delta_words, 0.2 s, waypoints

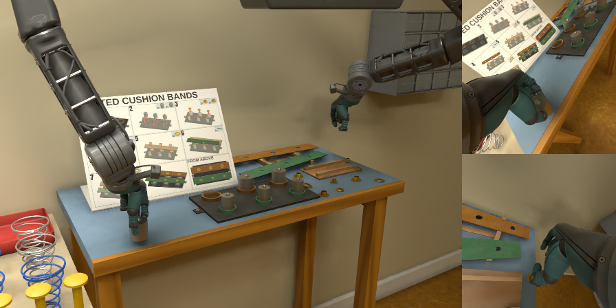R 358 389 1450, 1 100 1, -13 -1 99, 21, tips 16 22 106, 17 72 107, 6 43 74, -10 40 66. L -204 453 894, 1 100 0, 1 0 -100, 33, tips 15 -23 124, 24 -72 125, 5 -71 125, -10 -40 60. Base. Camera 500, 0 31 95, 100 0 0

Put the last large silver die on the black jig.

R right 0 open 1t500500500i500500500m500500500r500500500 L right 14 up 28 away 23 close 15t504469489i498517495m500514495r500499498 B500500500
